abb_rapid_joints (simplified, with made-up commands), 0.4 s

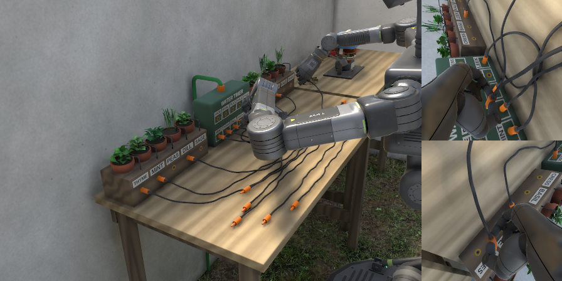R joints 111 68 -116 80 103 -42 -95, 595 -489 886, 60 -45 -66, 16 88 -46, 3, tips 18 34 106, 18 58 108, 6 45 63, -10 43 56, -22 41 51. L joints 81 31 -79 98 52 -52 -24, 597 42 883, 62 17 -76, -16 98 9, 3, tips 18 -34 106, 19 -58 108, 6 -45 64, -10 -43 56, -22 -42 51. Torso joints 227. Base. Camera -141 1270 1524, 53 -73 -44, -83 -56 -6
T_ROB_R: MoveAbsJ [110.8,68.1,-116.2,80.2,102.7,-42.3,-95.4], v10, fine, tool0;
T_ROB_R: g_MoveTo 3.0;
T_ROB_R: Set_thumb [17.8,33.6,106.3];
T_ROB_R: Set_index [18.2,58.2,108.3];
T_ROB_R: Set_middle [6.4,44.9,62.9];
T_ROB_R: Set_ring [-10.2,42.7,55.9];
T_ROB_R: Set_little [-21.8,41.4,51.1];
T_ROB_L: MoveAbsJ [80.7,31.5,-78.7,97.6,52.5,-52.3,-24.3], v10, fine, tool0;
T_ROB_L: g_MoveTo 3.2;
T_ROB_L: Set_thumb [17.6,-33.6,106.2];
T_ROB_L: Set_index [18.7,-58.5,107.6];
T_ROB_L: Set_middle [6.4,-45.2,63.7];
T_ROB_L: Set_ring [-9.8,-42.9,55.9];
T_ROB_L: Set_little [-21.9,-41.8,51.2];
Set_torso [227.2];
Set_base [0.0,0.0,0.0];

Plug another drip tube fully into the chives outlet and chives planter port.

T_ROB_R: MoveAbsJ [104.9,64.7,-111.6,67.1,114.1,-48.1,-117.1], v150, fine, tool0;
T_ROB_R: g_MoveTo 0.0;
T_ROB_R: Set_thumb [17.7,37.7,104.3];
T_ROB_R: Set_index [18.9,53.0,105.3];
T_ROB_R: Set_middle [6.4,45.0,63.0];
T_ROB_R: Set_ring [-10.6,42.2,56.3];
T_ROB_R: Set_little [-21.0,40.6,52.0];
T_ROB_L: MoveAbsJ [81.7,18.8,-81.0,84.8,57.2,-47.8,-32.7], v300, fine, tool0;
T_ROB_L: g_MoveTo 0.0;
T_ROB_L: Set_thumb [18.5,-38.6,104.2];
T_ROB_L: Set_index [19.7,-53.5,104.6];
T_ROB_L: Set_middle [6.5,-45.2,62.7];
T_ROB_L: Set_ring [-9.9,-43.0,55.6];
T_ROB_L: Set_little [-21.6,-41.8,51.3];
Set_base [0.1,0.0,0.0];
